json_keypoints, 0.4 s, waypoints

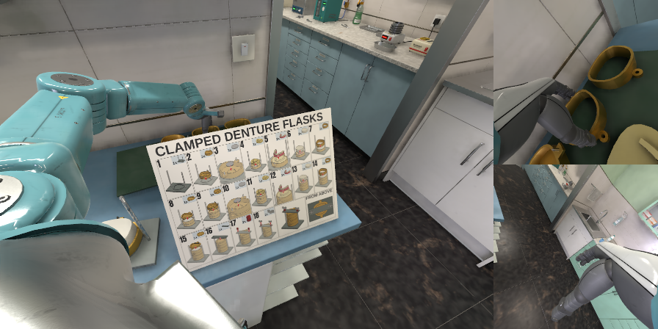R 251 -468 434, 0 0 -100, 100 1 0, 96, tips 15 -12 123, 21 106 124, 4 106 125. L 527 601 42, 0 0 -100, -75 -67 0, 86, tips 15 0 124, 24 -104 125, 7 -98 125. Base. Head 40 44. Camera 109 53 526, 55 46 -70, 64 -77 0
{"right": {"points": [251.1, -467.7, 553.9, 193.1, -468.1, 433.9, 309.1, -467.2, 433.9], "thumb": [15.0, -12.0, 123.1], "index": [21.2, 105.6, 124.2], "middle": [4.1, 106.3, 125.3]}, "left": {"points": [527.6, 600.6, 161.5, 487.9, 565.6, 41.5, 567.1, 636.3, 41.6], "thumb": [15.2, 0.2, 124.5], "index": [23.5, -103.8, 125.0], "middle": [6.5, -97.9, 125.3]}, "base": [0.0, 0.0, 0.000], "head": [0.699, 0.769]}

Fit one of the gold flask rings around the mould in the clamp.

{"right": {"points": [251.2, -467.7, 553.9, 193.2, -467.6, 433.9, 309.2, -467.7, 433.9]}, "left": {"points": [528.2, 600.0, 182.0, 493.7, 570.5, 61.8, 563.1, 631.1, 62.2], "thumb": [16.5, -30.5, 123.3], "index": [22.7, -90.5, 128.2], "middle": [6.5, -81.5, 124.9]}, "base": [0.0, -0.1, -0.001]}
